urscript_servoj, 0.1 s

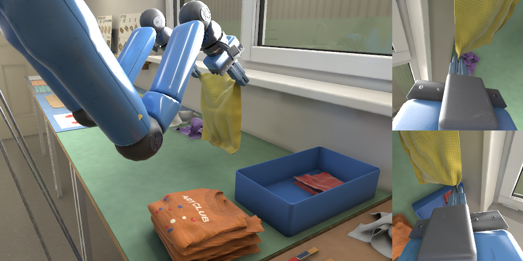R joints -27 28 116 -19 -102 -74, 611 -27 1068, 69 0 -72, 72 0 69, 2. L joints -1 22 124 -1 -103 -89, 609 210 1060, 68 0 -73, -73 -1 -68, 2. Torso joints 638. Base. Camera 41 -688 1209, 51 80 -32, 84 -54 0
servoj([-0.4655, 0.4825, 2.0160, -0.3267, -1.7780, -1.2936]) # right
rq_move(250) # right
servoj([-0.0151, 0.3825, 2.1706, -0.0119, -1.7999, -1.5571]) # left
rq_move(249) # left
set_torso([0.638])
set_base([0.000, 0.000, 0.0000])

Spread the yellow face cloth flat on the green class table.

servoj([-0.4648, 0.4890, 2.0240, -0.3317, -1.7729, -1.2989]) # right
rq_move(253) # right
servoj([-0.0133, 0.4034, 2.1787, -0.0127, -1.8094, -1.5608]) # left
rq_move(251) # left
set_base([0.000, 0.000, -0.0003])
